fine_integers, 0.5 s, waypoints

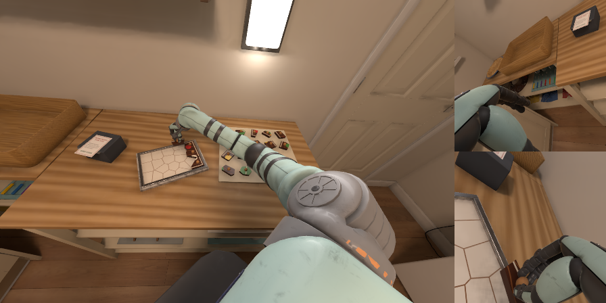R 640 -266 72, 0 0 -100, 99 13 0, 7, tips 12 28 104, 19 48 105, 5 48 105. L 375 418 302, 0 0 -100, -100 0 0, 81, tips 13 10 103, 18 -89 104, 3 -90 105. Base. Head -42 42. Camera 125 -55 578, 46 -50 -73, -67 -74 9
64014,-26634,7156,-20712,-23603,64,725,1239,2833,10415,1942,4842,10548,529,4794,10546,37505,41759,30197,22194,-22212,-8,8060,1269,1036,10330,1783,-8905,10425,347,-8954,10525,0,0,0,-7373,7266

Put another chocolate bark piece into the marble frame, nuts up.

64148,-26485,6756,-20730,-23621,-9,0,1230,3838,10115,1861,4398,10406,500,4244,10307,37476,41674,30239,22203,-22221,-12,8060,1269,1036,10330,1783,-8905,10425,347,-8954,10525,27,27,14,-7361,7267
